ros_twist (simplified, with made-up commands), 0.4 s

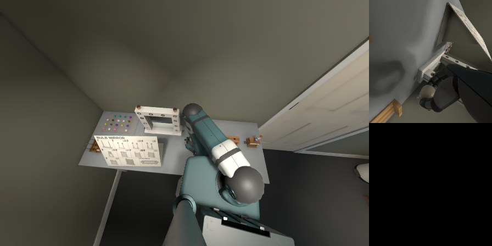R 349 201 108, 91 -2 -42, -6 98 -17, 31, tips 15 24 124, 21 70 126, 4 70 125. Base. Head 12 62. Camera 3 187 1028, 46 10 -88, 22 -98 0

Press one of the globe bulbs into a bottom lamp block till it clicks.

twist: {linear: {x: 0.023, y: 0.148, z: -0.018}, angular: {x: -0.21, y: -0.50, z: 0.47}}
gripper: {position: 0.016}
thumb: {thumb_x: 0.000, thumb_y: 0.000, thumb_z: 0.000}
index: {index_x: 0.000, index_y: 0.000, index_z: 0.000}
middle: {middle_x: 0.000, middle_y: 0.000, middle_z: 0.000}
cmd_vel: {linear: {x: 0.000, y: 0.000}, angular: {z: 0.000}}
head: {pan: 0.00, tilt: 0.00}
